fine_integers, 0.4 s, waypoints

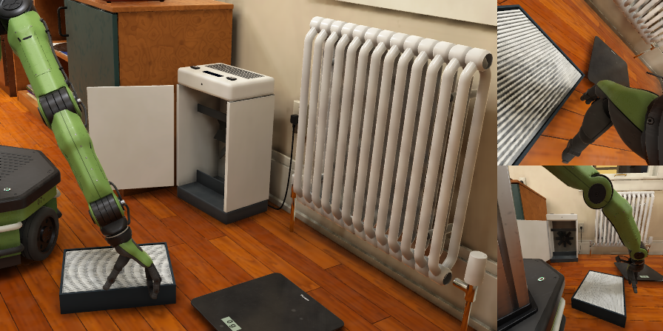R -219 -604 84, -28 15 -95, 44 -86 -27, 96, tips 15 -12 123, 21 106 124, 4 106 125, -13 107 122. Camera -1473 -1129 940, 92 17 -35, 20 -98 4
-21892,-60384,8431,-28118,-7104,3493,9600,1495,-1204,12306,2110,10565,12424,395,10634,12532,-1254,10669,12162

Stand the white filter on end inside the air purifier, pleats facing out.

-18864,-59377,6311,-28266,-7150,2726,9600,1492,-1200,12307,2112,10562,12425,393,10631,12533,-1256,10666,12164
